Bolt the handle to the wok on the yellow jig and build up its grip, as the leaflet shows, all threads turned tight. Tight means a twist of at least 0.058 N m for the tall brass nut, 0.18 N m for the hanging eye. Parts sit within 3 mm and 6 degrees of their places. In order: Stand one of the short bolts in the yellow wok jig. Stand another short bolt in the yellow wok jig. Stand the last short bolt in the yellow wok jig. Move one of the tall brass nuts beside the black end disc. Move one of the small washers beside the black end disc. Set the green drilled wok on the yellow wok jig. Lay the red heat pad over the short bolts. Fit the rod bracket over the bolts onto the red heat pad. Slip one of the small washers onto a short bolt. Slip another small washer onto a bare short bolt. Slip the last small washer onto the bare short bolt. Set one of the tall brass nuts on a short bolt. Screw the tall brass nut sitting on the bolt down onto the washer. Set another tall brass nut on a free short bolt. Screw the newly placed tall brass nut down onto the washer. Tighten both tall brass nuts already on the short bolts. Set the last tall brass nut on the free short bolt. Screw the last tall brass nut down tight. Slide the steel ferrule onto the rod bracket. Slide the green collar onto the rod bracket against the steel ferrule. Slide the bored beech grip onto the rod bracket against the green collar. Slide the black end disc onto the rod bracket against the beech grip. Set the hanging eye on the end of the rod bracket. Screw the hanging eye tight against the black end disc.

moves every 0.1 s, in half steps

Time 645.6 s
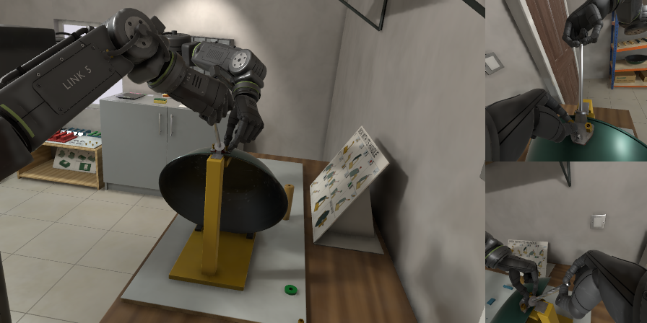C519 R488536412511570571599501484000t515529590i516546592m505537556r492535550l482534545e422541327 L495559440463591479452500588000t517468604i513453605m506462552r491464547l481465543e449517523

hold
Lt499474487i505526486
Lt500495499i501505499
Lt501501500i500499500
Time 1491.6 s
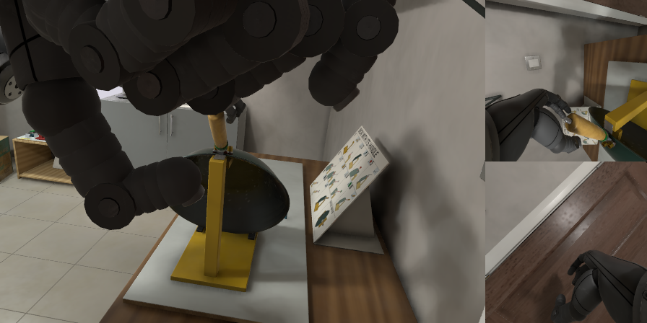C519 R501511276563577490576436488023t513515591i514564591m505536562r491533556l482533550e408539247 L489534411513566574406484530039t512487605i520435605m505435605r492466555l482468550e426464443

L514442558469490494500e471532596
L525480596468482492500e486560613
L537524617472476494500e506586614
L543550623476474497500e513600607
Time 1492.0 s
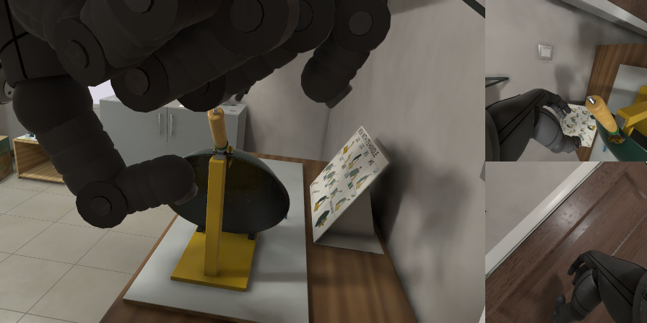C519 R501510276563577490576436488023t513515591i514564591m505536562r491533556l482533550e408539247 L492527420511576564404491526039t512486605i520435605m505435605r492466555l482468550e422472460

L544564620479474497500e512604593
L541568617481474496500e507604582
L540568618481474496500e502604571
L540566618481474496500e499606563
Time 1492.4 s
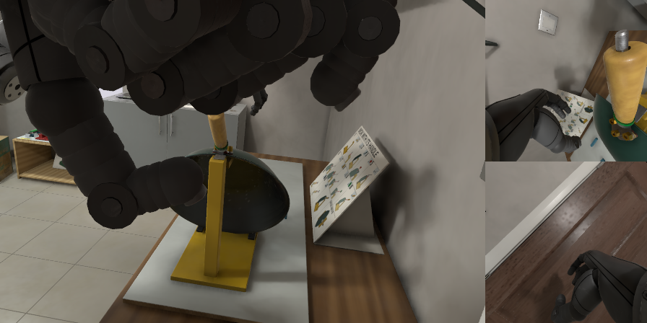C519 R501510277563577490576436488023t513515591i514564591m505536562r491533556l482533550e408539247 L501539442502585553401496510039t512486605i520434605m505435605r492466555l482468550e424490475

L539566620481472496500e497604553
L542568621481472496500e496594541
L542568621482472495500e498586530
L541566619482474495500e497570521
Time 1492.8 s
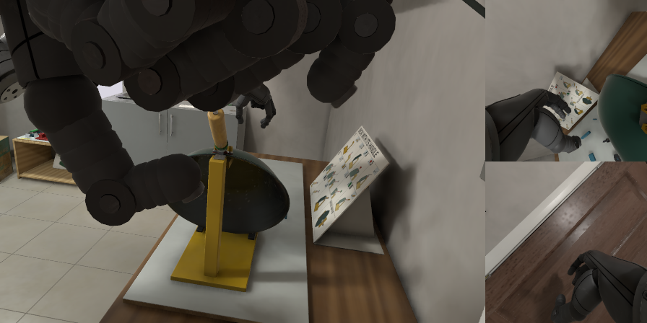C519 R501510277563577490576436489023t513515591i514564591m505536562r491533556l482533550e408539247 L507549460496590543400497496039t512486605i520434605m505435605r492466555l482468550e423507483

L541566619482474495500e503558512
L541566619481474496500e508544504
L537568617481474496500e516538499
L532574613479474494500
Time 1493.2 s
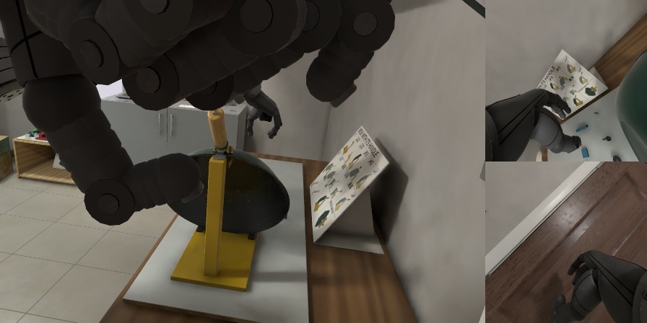C519 R501510277563577490576436488023t513515591i514564591m505536562r491533556l482533550e408539247 L515563482491595530402497479039t512486605i520434605m505435605r492466555l482468550e423515485

L517586602481478493500
L497600586482482491500
L474612565482488491500
L457618550483492489500
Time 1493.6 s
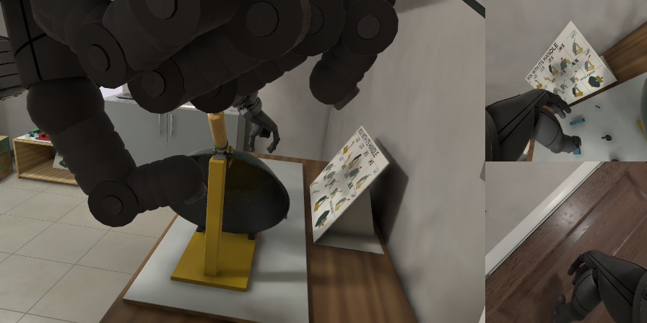C519 R501510277563577490576436488023t513515591i514564591m505536562r491533556l482533550e408539247 L516579498491598517405497468039t512486605i520434605m505435605r492466555l482468550e423521486

L446620541484494491500
L441622537484494491500
L441622534484494491500
L443620533484496491500
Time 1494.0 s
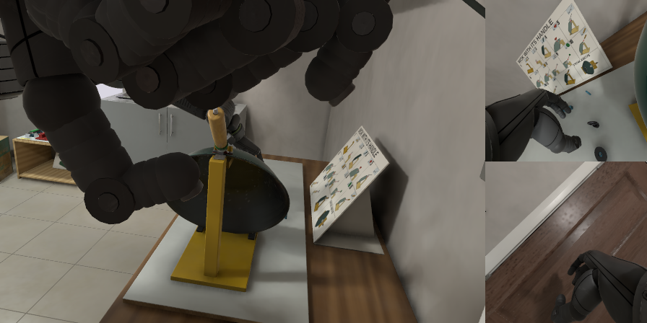C519 R501510277563577490576436489023t513515591i514564591m505536562r491533556l482533550e408539247 L508598504495599509406498465039t512486605i520434605m505435605r492466555l482468550e418527489

L448614530487496492500
L456604524490496492500
L471584514494498494500e518530491
L484562506e519528489
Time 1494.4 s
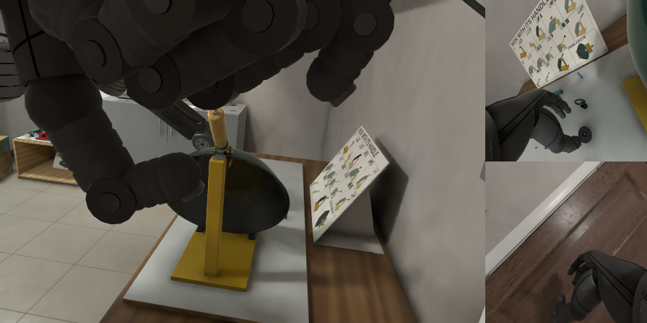C519 R501510277563577490576436489023t513515591i514564591m505536562r491533556l482533550e408539247 L500619509500600501407500463039t512486605i520434605m505435605r492466555l482468550e418532488

L493536500e514524493
L497516499e508512494
L497504499
hold
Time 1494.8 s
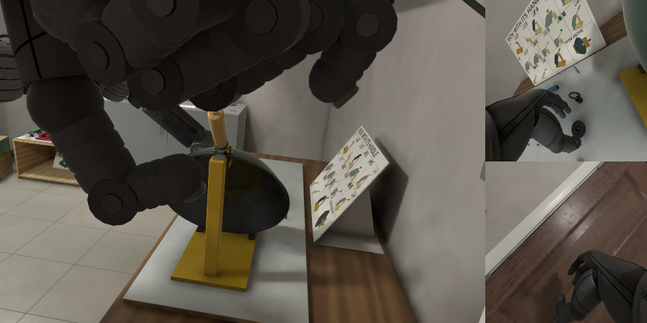C519 R501510277563577490576436488023t513515591i514564591m505536562r491533556l482533550e408539247 L499624509500600501407500463039t512486605i520434605m505435605r492466555l482468550e419535487

hold
hold
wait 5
L497496495
L498496494
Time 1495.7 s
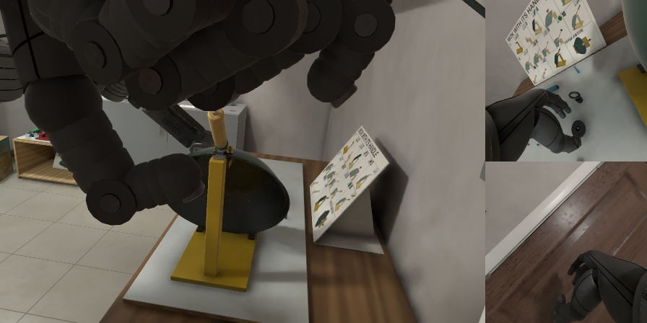C519 R501510277563577490576436488023t513515591i514564591m505536562r491533556l482533550e408539247 L499624509500600501407500463039t512486605i520434605m505435605r492466555l482468550e419535487

hold
hold
hold
L499512498497500499500
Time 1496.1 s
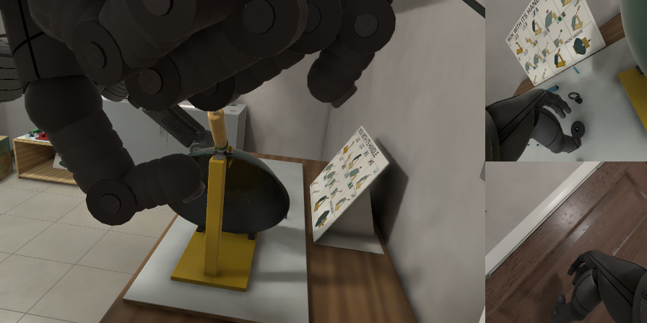C519 R501510277563577490576436488023t513515591i514564591m505536562r491533556l482533550e408539247 L500624508500600501407500463039t512486605i520434605m505435605r492466555l482468550e419535487

L497526499
L498532501
L498530501
L499520498
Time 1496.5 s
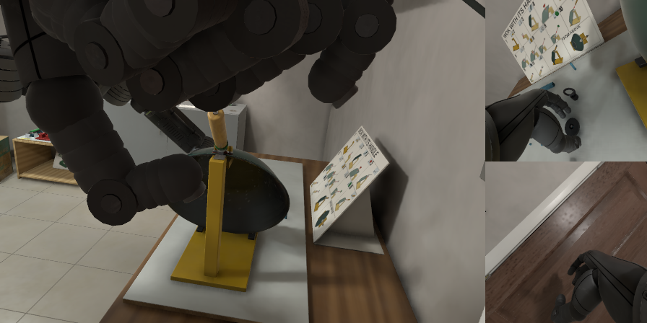C519 R501510277563577490576436488023t513515591i514564591m505536562r491533556l482533550e408539247 L500629509500600499407500463039t512486605i520434605m505435605r492466555l482468550e422537486

hold
hold
L497498499
L497498499
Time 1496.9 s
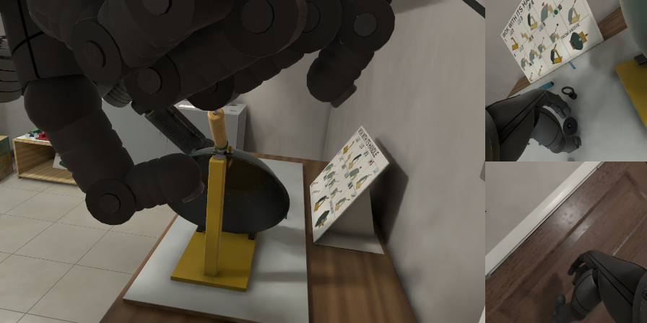C519 R501510277563577490576436488023t513515591i514564591m505536562r491533556l482533550e408539247 L500630509500600499407500463039t512486605i520434605m505435605r492466555l482468550e423538485

hold
hold
Lt500495500i500505500m500505500
hold
Lt500495500i500505500m500505500
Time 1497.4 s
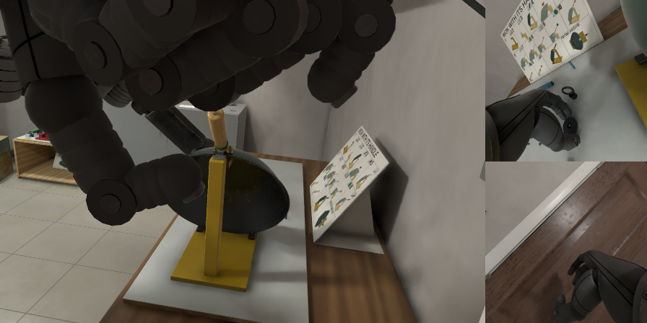C519 R501510277563577490576436488023t513515591i514564591m505536562r491533556l482533550e408539247 L500630509500600499407500463032t512483605i520438605m505438605r492466555l482468550e423538485

Lt500495500i500506500m500505500
Lt500495500i500506500m500505500
Lt500495500i500506500m500505500
Lt500499500i499506500m500499500
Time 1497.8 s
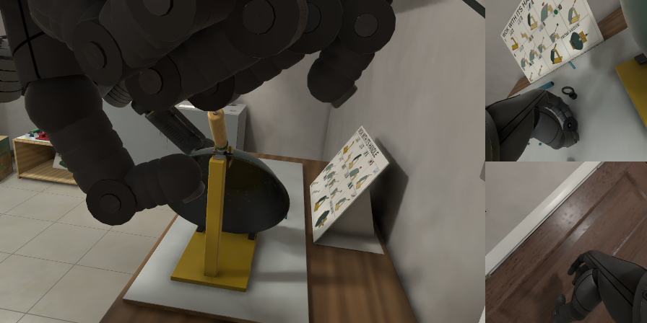C519 R501510277563577490576436488023t513515591i514564591m505536562r491533556l482533550e408539247 L500630509500600499407500463024t512480605i521444606m505443606r492466555l482468550e423538485

Lt501495498i499502499m500501499
Lt501491498i499503499m500503499r500500498l501499498
Lt501493498i500501499m500503499
Lr500500498
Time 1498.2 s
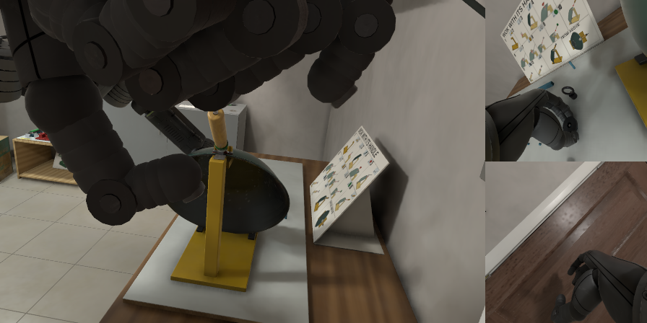C519 R501510277563577490576436488023t513515591i514564591m505536562r491533556l482533550e408539247 L500630509500600499407500463023t513479604i520444606m505443605r492466553l482467548e423538485

Li499503499r500500498l500500498
Lt500495499r500500498
hold
hold
L497486499
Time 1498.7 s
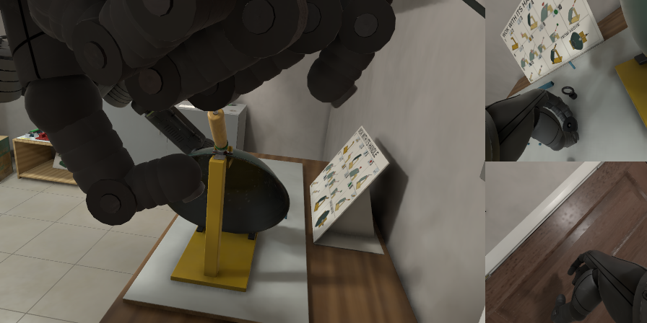C519 R501510277563577490576436488023t513515591i514564591m505536562r491533556l482533550e408539247 L500630509500600499407500463023t513479604i520444605m505443605r492466551l482467546e423538485

L497476499
L496468498
L498466497
L498476497
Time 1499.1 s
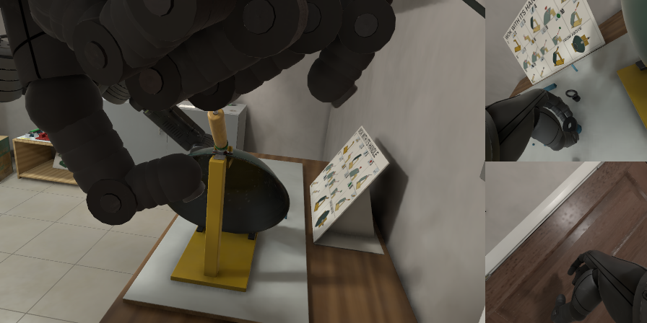C519 R501510277563577490576436489023t513515591i514564591m505536562r491533556l482533550e408539247 L500626509500600499407500463023t513479604i520444605m505443605r492466551l482467546e420536487

hold
hold
hold
hold
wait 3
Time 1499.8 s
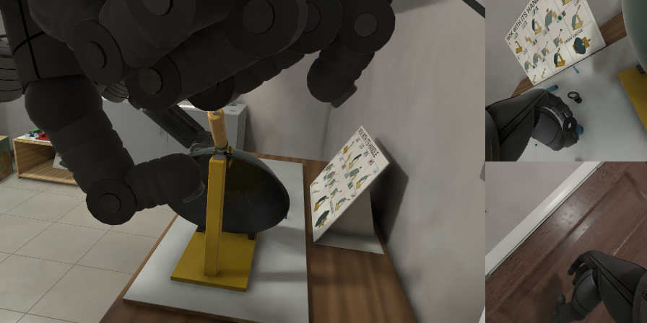C519 R501510277563577490576436489023t513515591i514564591m505536562r491533556l482533550e408539247 L500624509500600499407500463023t513479604i520444605m505443605r492466551l482467546e420535487

hold
L501478494
L506454487503502501500
L514422474507508503500
L522398461511512502500
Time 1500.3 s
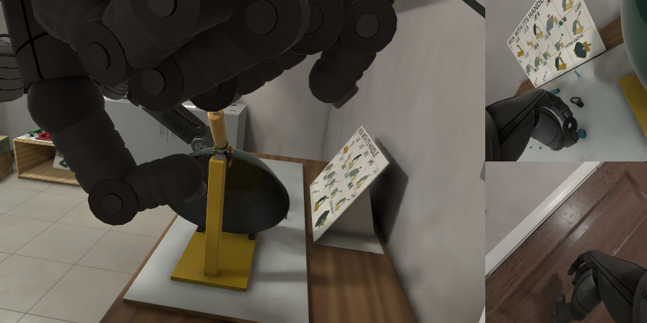C519 R501510277563577490576436489023t513515591i514564591m505536562r491533556l482533550e408539247 L501619507500600501407500464023t513479604i520444605m505443605r492466551l482467546e417533488

L528382452514516503500
L532374447514518503500t499494499i500503499r500499499l500499499
L533372445515518504500t499493499m500503499
L533370445515518504500r500499498
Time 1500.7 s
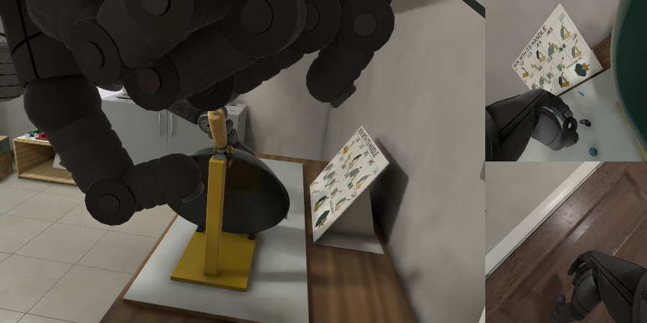C519 R501510277563577490576436488023t513515591i514564591m505536562r491533556l482533550e408539247 L506598499498600509403501474023t512479604i520444605m505443605r492465551l482466546e413529490

L531370446515518504500l500500499
L531370446515518504500t501493499
L530370444515518504500
L527372439515516504500
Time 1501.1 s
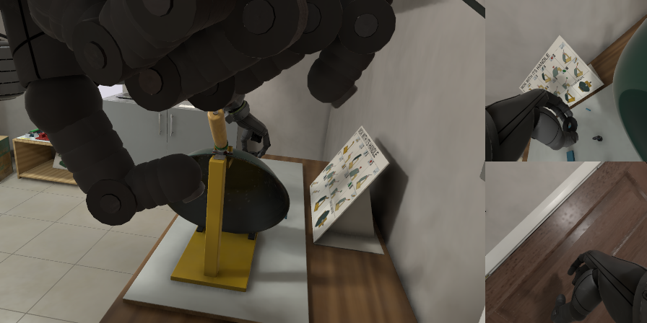C519 R501510277563577490576436488023t513515591i514564591m505536562r491533556l482533550e408539247 L512577490497598519401500484023t511479605i520444605m505443605r492465549l482466545e416526490

L513378429514516503500e529472486
L496384418514514503500e519470489
L476394410514512503500
L461404406515510504500
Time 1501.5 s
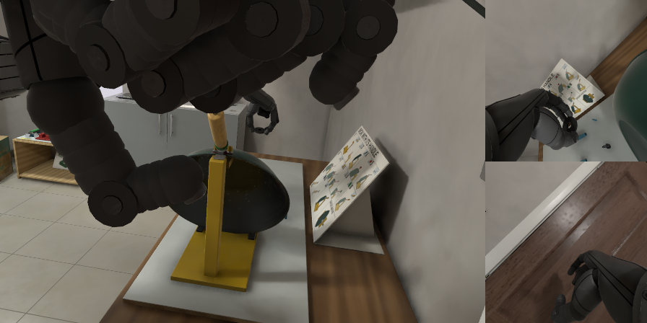C519 R501510277563577490576436488023t513515591i514564591m505536562r491533556l482533550e408539247 L513559479497597526400500492023t511479605i520444605m505443605r492465549l482466545e419521488

L457420411512508504500
L462434417509508503500e511462491
L463442423509508503500e506434487
L460436418509508503500e501404480
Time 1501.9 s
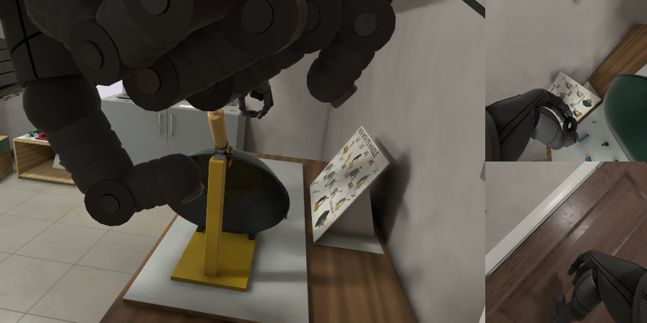C519 R501510277563577490576436488023t513515591i514564591m505536562r491533556l482533550e408539247 L506544463498594534400498498023t511479605i520444605m505443605r492465549l482466545e420516487

L452426410512508504500e496380469
L447416403512506504500e494366456
L445412400514506503500e491364443
L446414397514508503500t502493499m500504499e489368433
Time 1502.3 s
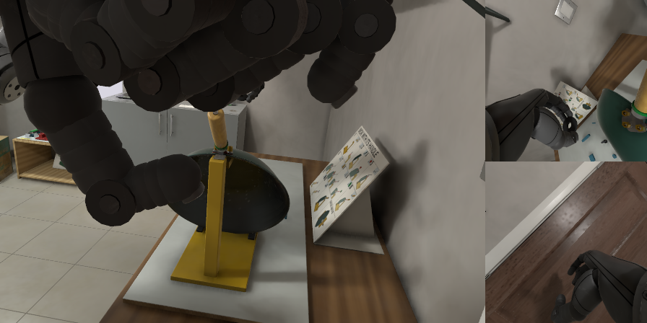C519 R501510277563577490576436488023t513515591i514564591m505536562r491533556l482533550e408539247 L499531448498591541400497502023t511479605i520444605m505443605r492465549l482466545e419495481

L448420393515510504500e490376423
L453438382518514505500e501388411
L460462371523520506500e516402398
L471494363529526507500e534422389
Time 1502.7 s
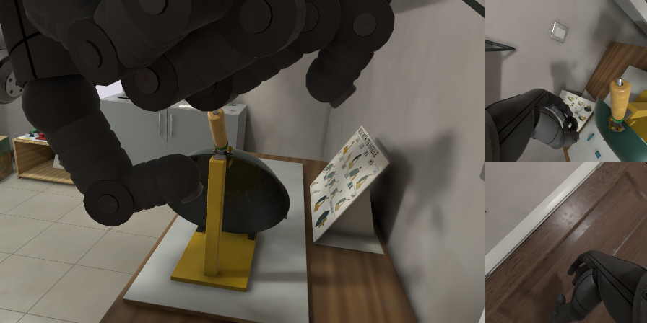C519 R501510277563577490576436488023t513515591i514564591m505536562r491533556l482533550e409539247 L491521432499587550400494507023t513479605i520444605m505443605r492465549l482466545e418475467

L481520364533530509500e548440381
L487538369534532511500e553456378
L491544381531530511500e542458371
L493546421522524507500e528472402
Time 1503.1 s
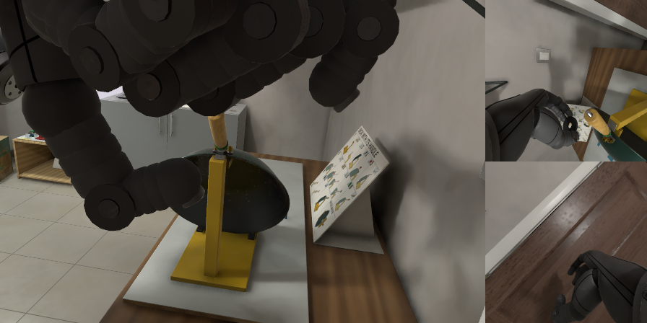C519 R501511277563577490576436488023t513515591i514564591m505536562r491533556l482533550e409539247 L488524408505574567404485523023t513479605i520444605m505443605r492465549l482466545e426466446

L496544464512516504500
L497532495
L499518506
hold
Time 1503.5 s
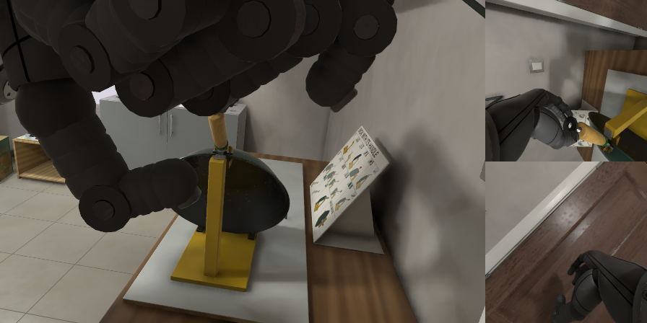C519 R501510277563577490576436488023t513515591i514564591m505536562r491533556l482533550e408539247 L488530404508570571406482529023t513479605i520444605m505443605r492465549l482466545e427464440

L498502501500500500500t500493498
hold
L497498499
hold
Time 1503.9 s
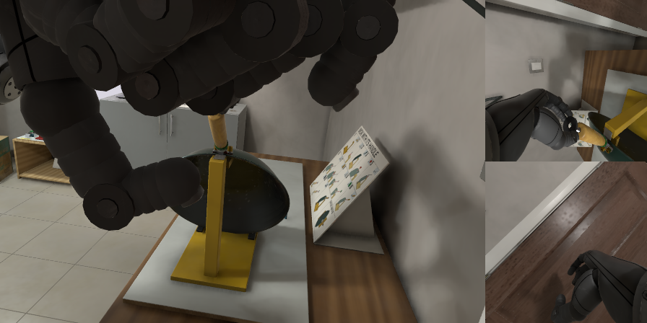C519 R501510276563577490576436488023t513515591i514564591m505536562r491533556l482533550e408539247 L488530403508570571406482529023t513479605i520444605m505443605r492465549l482466545e428464440

hold
hold
hold
hold
L498500504
